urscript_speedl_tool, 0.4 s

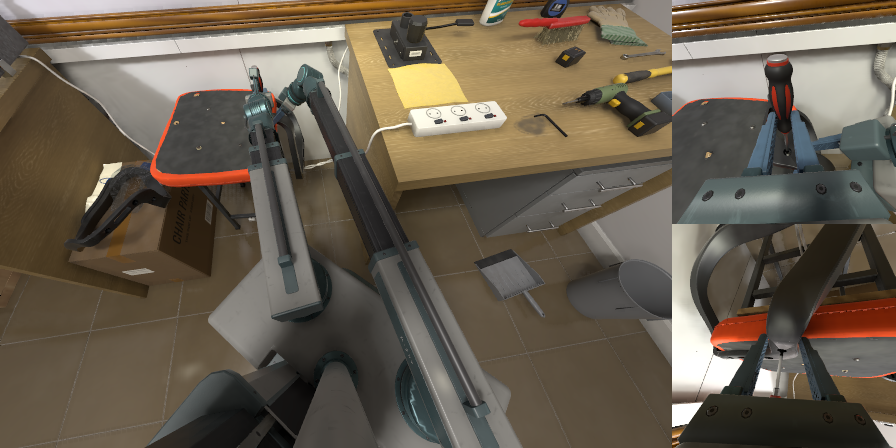R -233 619 786, -63 74 21, -27 4 -96, 47. L -268 523 795, -21 34 92, 98 0 22, 20. Camera 1211, 0 89 45, 100 0 0

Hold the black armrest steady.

speedl(in_tool([0.000, 0.000, 0.000, 0.00, 0.00, 0.00]), a=5) # right
rq_move(134) # right
speedl(in_tool([-0.005, 0.001, 0.007, 0.00, -0.03, 0.00]), a=5) # left
rq_move(255) # left
